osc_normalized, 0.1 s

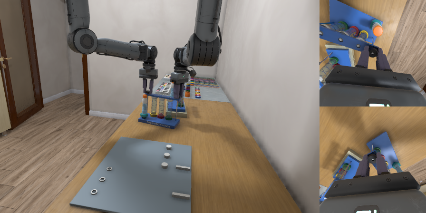R 381 -83 164, 0 0 -100, -94 33 0, 23. L 377 93 163, 0 0 -100, -20 98 0, 24. Base. Camera -597 -359 428, 89 34 -31, 38 -92 6

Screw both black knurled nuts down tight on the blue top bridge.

[0.000, 0.000, 0.000, 0.000, 0.001, -0.318, 1.00, -0.003, -0.001, 0.000, 0.003, -0.005, -0.308, 1.00, 0.000, 0.000, 0.000]
